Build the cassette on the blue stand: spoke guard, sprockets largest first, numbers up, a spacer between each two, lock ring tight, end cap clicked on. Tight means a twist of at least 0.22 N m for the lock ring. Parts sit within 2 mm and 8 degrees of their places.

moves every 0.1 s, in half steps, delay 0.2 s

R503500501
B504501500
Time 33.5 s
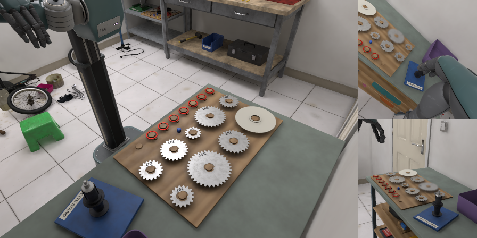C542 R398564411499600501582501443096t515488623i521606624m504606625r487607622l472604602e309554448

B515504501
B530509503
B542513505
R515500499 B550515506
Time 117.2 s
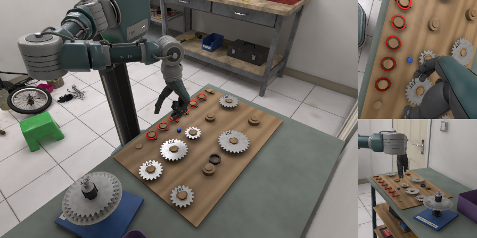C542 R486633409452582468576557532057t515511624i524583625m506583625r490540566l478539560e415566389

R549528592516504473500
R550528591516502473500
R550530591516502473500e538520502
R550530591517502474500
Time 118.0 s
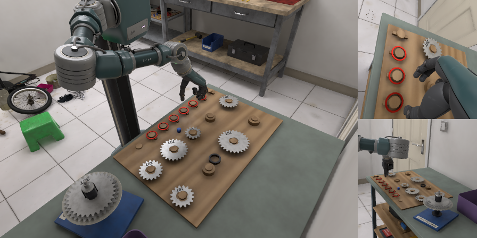C542 R508646448485598491591517537057t515511624i524583625m506583625r490540566l478539560e431575390

R540524574510502484500
R529518557507502488500
R517510532
R506504513
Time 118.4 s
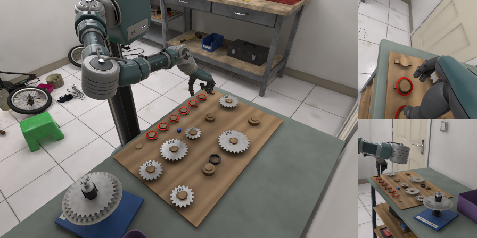C542 R518652465498600499593503536057t515511624i524583625m506583625r490540566l478539560e443585394

hold
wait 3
R500502500
hold
hold
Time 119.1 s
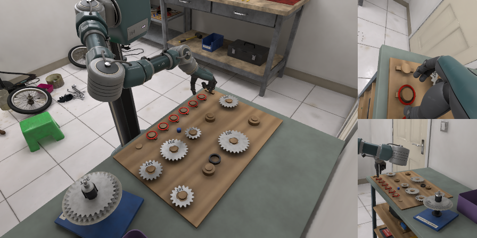C542 R519652468500600500593500536057t515511624i524583625m506583625r490540566l478539560e445588395

hold
R497516504
R495532503499500498500e496512502
R495536503e495518503
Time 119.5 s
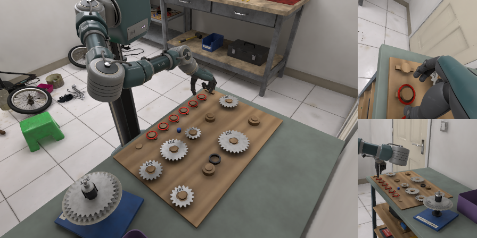C542 R519653467500600500593500536057t515511624i524583625m506583625r490540566l478539560e445589395

R497528504e494516501
R499518503
hold
R499500503
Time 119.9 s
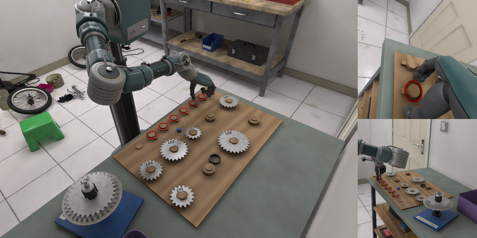C542 R519659467500600500593500536057t515511624i524583625m506583625r490540566l478539560e445592396

hold
Rt500503500i500497500m500497500
Rt500509500i500492500m500492500
Rt500512500i500488500m500488500
Rt500504500i500498500m500499500
Rt501509499i500497499m500497499r500501498l501500498
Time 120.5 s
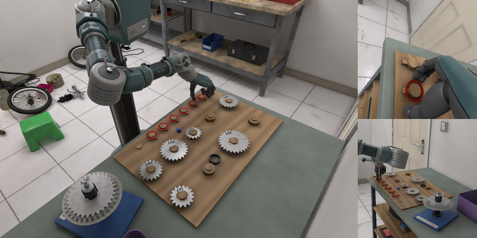C542 R519660467500600500593500536050t515514624i524579625m506579625r490540566l478539560e445592396

Rt501513497i499495498m500495498r500500497
Rt501514497i499493499m500493498r500500497l501500497
Ri499492500m500493499r500500497
Ri500492499r500500497l501500498
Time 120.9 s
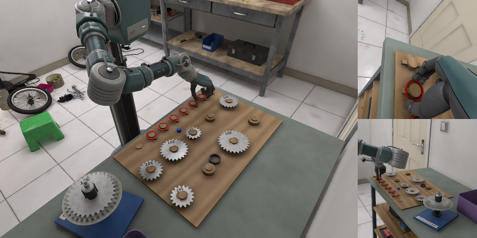C542 R519660467500600500593500536038t515522624i524574625m506574625r490540564l479539558e445592396

Rr500500497l500500498
Rr500500497l500500498
R498496501
R496478497i499494499r500501497l500501498
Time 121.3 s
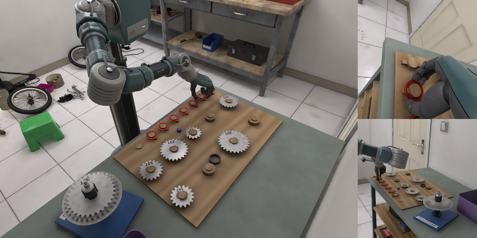C542 R519660467500600500593500536037t515522624i524574625m507573625r490540561l479539555e445592396

R489456487
R472448460500502500500
R455452433r499501499l500501498
R444460416e393446471
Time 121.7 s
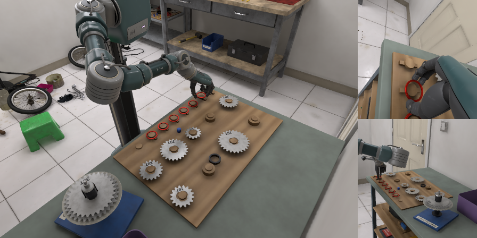C542 R518656466501600500593500536037t515522624i524574625m507573625r490541558l479540553e443590394

R442466410
R442470410500502500500r500501499
R442472410
R440472411
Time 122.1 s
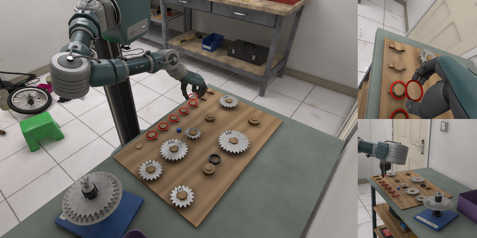C542 R509648451501600500594499535037t515522624i524574625m507573625r490541557l478541551e422580389

R440470411501502502500
R442470410
R442472410500502500500
R442470410
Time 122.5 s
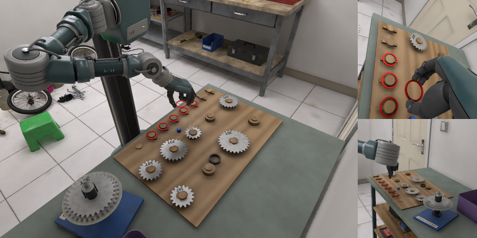C542 R495641430501600500594499533037t515522624i524574625m507573625r490542556l478541551e398574391

R441470409
R441470409500502500500
R442472410
R442470410
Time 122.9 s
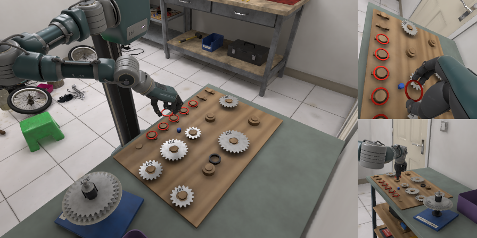C542 R483635410501600500595499532037t515522624i524574625m507573625r490542556l478541551e380573397

R442470410
R442470410500502500500
R442470410e482504513
R441470409500502500500e490506507
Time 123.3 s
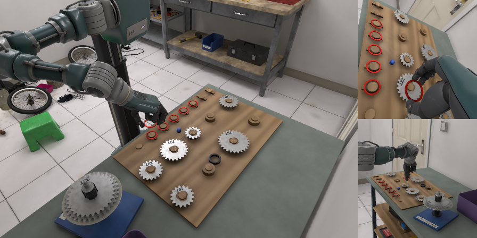C542 R470629390501600500595499531037t515522624i524574625m507573625r490542556l478541551e370572403

R441470409498502501500e498504501
R441472409e505498497
R442474410500502500500e512498492
R441480409500502500500
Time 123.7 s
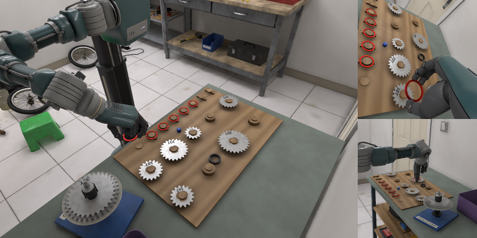C542 R460624373502600501596498529037t515522624i524574625m507573625r490542556l478541551e367573405

R441484409
R443494410498502501500
R447504417
R459520438
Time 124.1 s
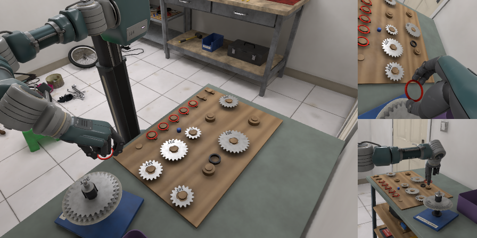C542 R445619350502600501596498528037t515522624i524574625m507573625r490542556l478541551e371572402

R475528461
R488520484
hold
Re505494497
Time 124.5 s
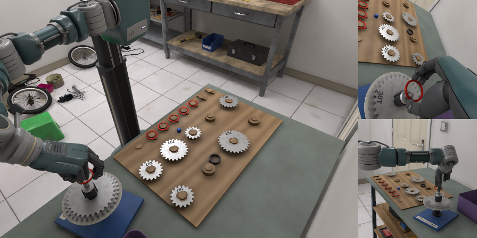C542 R437622337501600501596498527037t515522624i524574625m507573625r490542556l478541551e378572398

R500498504
hold
hold
hold
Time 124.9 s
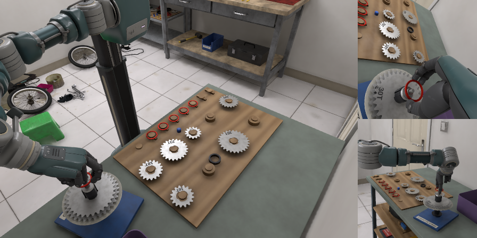C542 R436623335501600500596499527037t515522624i524574625m507573625r490542556l478541551e378572398

hold
R501496506
hold
hold
hold
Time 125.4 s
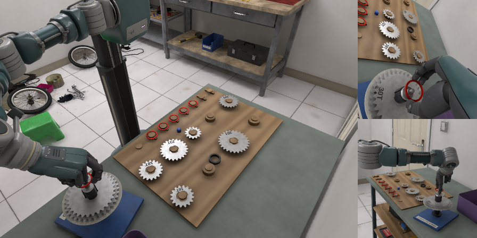C542 R436624335501600500596499527037t515522624i524574625m507573625r490542556l478541551e378572398

R499510503
R499520503
R499526503
R501524502
R502514504
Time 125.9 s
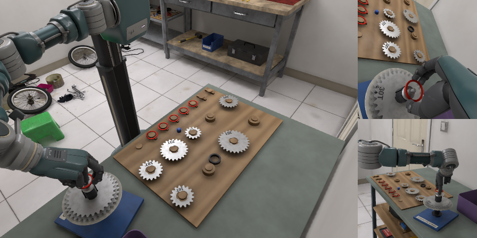C542 R436626335501600500596499527037t515522624i524574625m507573625r490542556l478541551e378572398

R500504504500502500500
hold
hold
hold
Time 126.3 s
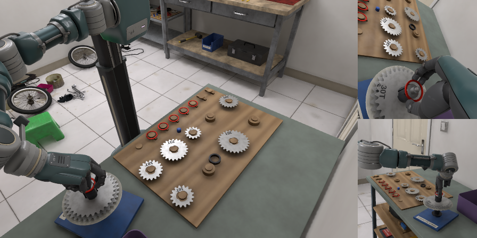C542 R437629335501600501596499527037t515522624i524574625m507573625r490542556l478541551e378572398

R500502504
R500506504
R500508504
R499508503
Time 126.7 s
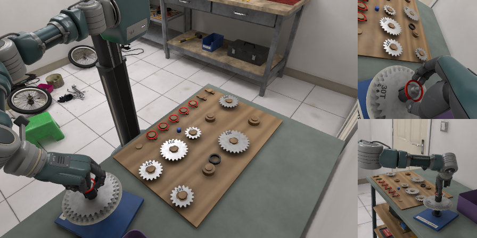C542 R436630335501600501596499527037t515522624i524574625m507573625r490542556l478541551e378572398

R499508503
R500510504
R500510504
R500510504
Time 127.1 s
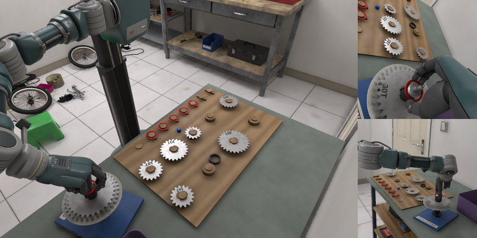C542 R436632335501600501596499527037t515522624i524574625m507573625r490542556l478541551e379573398

R499508503
R499508503
R499508503
R500510504
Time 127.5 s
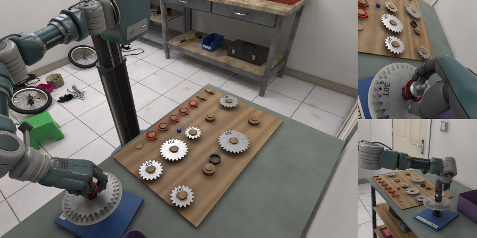C542 R436634335501600501596499527037t515522624i524574625m507573625r490542556l478541551e379573398

R500510504
R500508504
hold
R500500504
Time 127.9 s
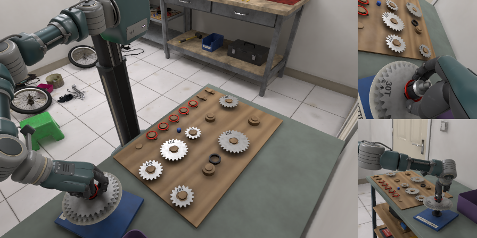C542 R436637335501600501596499527037t515522624i524574625m507573625r490542556l478541551e379573398

hold
hold
Rt500509498i499495499m500495498r500501500
R499498503t500503500i500498500m500498500
Rt500499500i500501500m500501500r500499500
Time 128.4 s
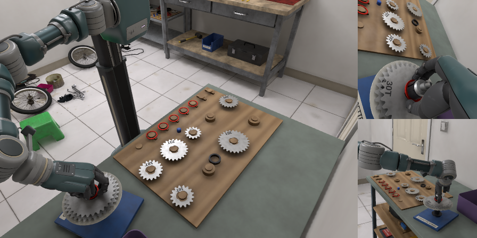C542 R436637335501600501596499527037t515522624i524574625m507573625r490542556l478541551e379573398

Rt500499500i500502500m500502500r500499500
Rt500499500i500502500m500502500
Rt500498500i500502500m500502500
Rt500495500i500504500m500504500r500500501l500499501
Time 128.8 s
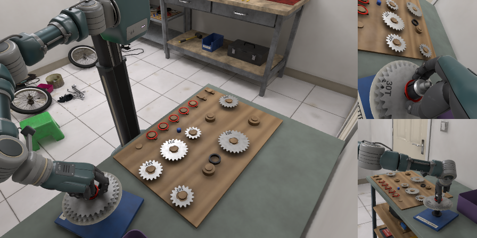C542 R436637335501600501596499527041t515520624i524575625m507575625r490542556l478541551e379573398

Rt500494500i500503500r500498503l501498503
Rt500494500r500499506l501498505
Rt500495500
Rr500500503
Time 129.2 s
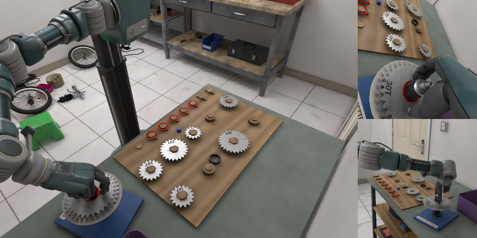C542 R436637335501600501596499527047t515516624i524579625m507578625r490541558l478540552e379573398

Rr500500502l500500502
Rr500500502
Rt500500501r500500502l500500502
Rr500500502
R500494504t501497500i500504500m500504500r500500502l500500502
R500472504t501491500i500509500m500509500
